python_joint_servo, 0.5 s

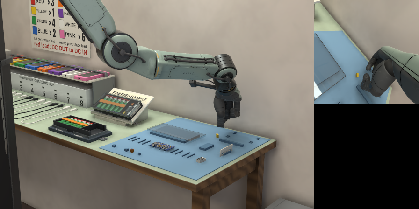R joints -36 27 56 33 -61 -61, 519 452 42, -1 2 -100, 7 100 2, 4, tips 22 40 128, 24 73 131, 8 52 89, -13 48 79. Torso joints 800. Camera 739 -1201 596, -25 93 -28, 96 26 0
arm.servo_j([-0.620, 0.477, 0.972, 0.581, -1.065, -1.061])
arm.gripper.move(0.004)
arm.move_thumb(0.022, 0.040, 0.128)
arm.move_index(0.024, 0.073, 0.131)
arm.move_middle(0.008, 0.052, 0.089)
arm.move_ring(-0.013, 0.048, 0.079)
torso.move(0.800)

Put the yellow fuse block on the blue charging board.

arm.servo_j([-0.621, 0.480, 0.954, 0.584, -1.047, -1.073])
arm.move_middle(0.008, 0.053, 0.089)
